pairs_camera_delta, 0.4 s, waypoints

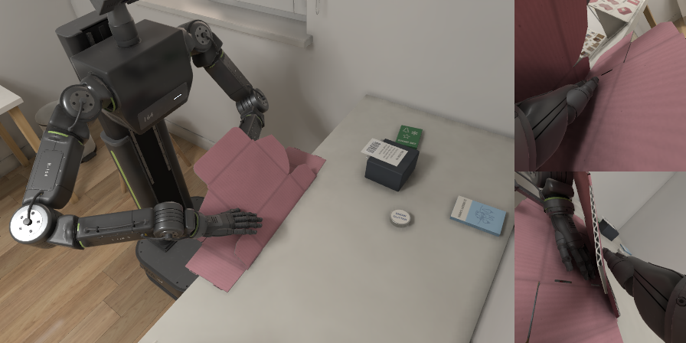R -71 170 1003, 29 62 73, 90 -44 3, 25, tips 47 87 62, 22 120 82, 4 129 85, -15 122 82, -34 103 71. L -25 146 1133, 14 86 50, -11 -48 87, 27, tips 46 -87 62, 23 -123 79, 4 -132 81, -15 -124 79, -33 -103 72. Base. Camera 1665, -9 -70 -71

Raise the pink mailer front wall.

R: position x=+7 y=+2 z=-9 rotation rx=-0.1 ry=-0.3 rz=-0.1 grip=+1 thumb thumb_x=+2 thumb_y=-1 thumb_z=+1 index index_x=+0 index_y=+0 index_z=+0 middle middle_x=+0 middle_y=+0 middle_z=+0 ring ring_x=+0 ring_y=-1 ring_z=+0 little little_x=+0 little_y=+0 little_z=+0 | L: position x=+0 y=+7 z=+11 rotation rx=+3.6 ry=-0.5 rz=+0.6 grip=-16 thumb thumb_x=+1 thumb_y=+0 thumb_z=+0 index index_x=+0 index_y=+13 index_z=+14 middle middle_x=+3 middle_y=+11 middle_z=+12 ring ring_x=+1 ring_y=+13 ring_z=+12 little little_x=+0 little_y=+0 little_z=-1 | base forward=+0 left=+0 turn_left=+0.0
